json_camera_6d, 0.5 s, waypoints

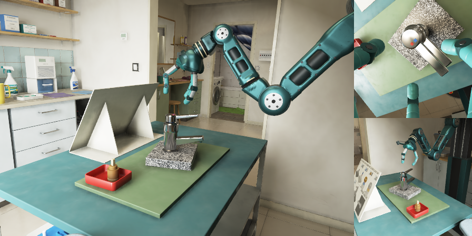R 11 -82 881, -31 89 32, 95 31 6, 84, tips 0 -50 152, 44 25 152, -44 25 152. Camera 371, 4 -97 -22
{"arm": {"position": [0.011, -0.082, 0.881], "rotation": [0.045, -0.324, 0.945, 0.949, 0.308, 0.061], "gripper": 0.084, "thumb": [0.000, -0.050, 0.152], "index": [0.044, 0.025, 0.152], "middle": [-0.044, 0.025, 0.152]}}

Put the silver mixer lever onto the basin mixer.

{"arm": {"position": [0.030, -0.106, 0.868], "rotation": [0.050, -0.337, 0.940, 0.936, 0.346, 0.074], "gripper": 0.084, "thumb": [0.000, -0.051, 0.152], "index": [0.044, 0.025, 0.152], "middle": [-0.044, 0.026, 0.152]}}
